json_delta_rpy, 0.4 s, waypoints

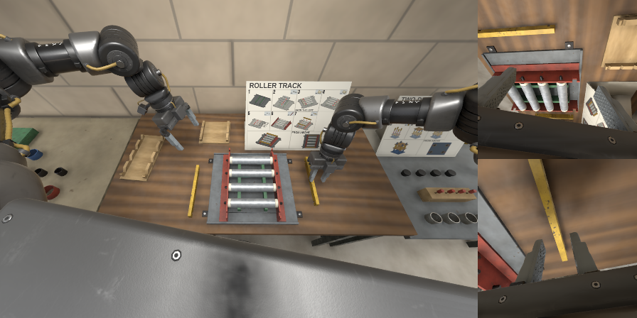R 463 -237 66, -25 -4 -97, 15 -99 0, 36. L 480 265 203, -5 -34 -94, 99 -14 0, 110. Base. Head 10 57. Camera 119 13 663, 53 10 -84, 18 -98 0

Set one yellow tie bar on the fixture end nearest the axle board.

{"right": {"position": {"x": 14.2, "y": 3.3, "z": -11.1}}, "left": {"position": {"x": 0.1, "y": -0.5, "z": 0.1}}, "base": {"forward": -0.1, "left": 0.0, "turn_left": 0.0}}
